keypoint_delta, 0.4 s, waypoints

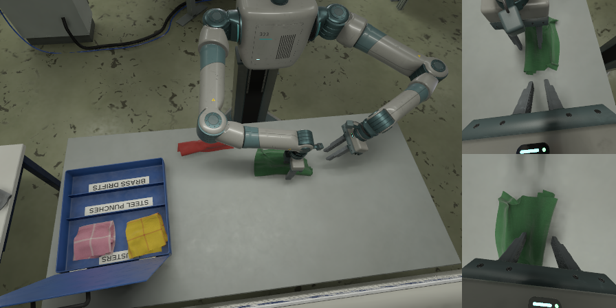R 294 1147 509, -1 100 0, 2 0 -100, 67. L 456 1064 548, -42 91 -5, -12 0 99, 29. Base. Camera 2045, 3 89 45, 100 -4 0

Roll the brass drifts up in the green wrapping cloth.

R499505499 L500500500 B500500500
